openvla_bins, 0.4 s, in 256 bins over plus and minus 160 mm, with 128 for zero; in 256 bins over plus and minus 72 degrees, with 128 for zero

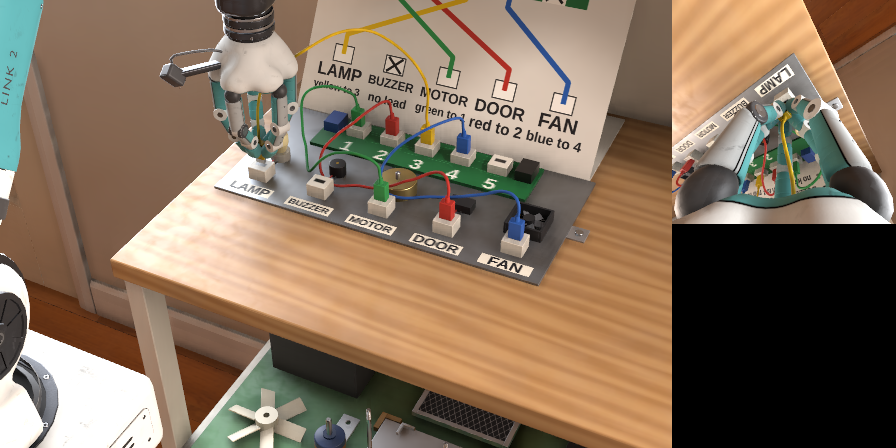R -96 -103 1271, 3 80 60, 47 -54 70, 8, tips 0 -10 148, 14 -3 149, 7 11 147, -6 11 147, -14 -4 149. Base. Camera 1583, -4 -78 -62

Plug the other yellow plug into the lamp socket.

128 133 132 128 128 128 0 128 128 128 128 128 128 128 128 128 128 128 128 128 128 128 128 128 128
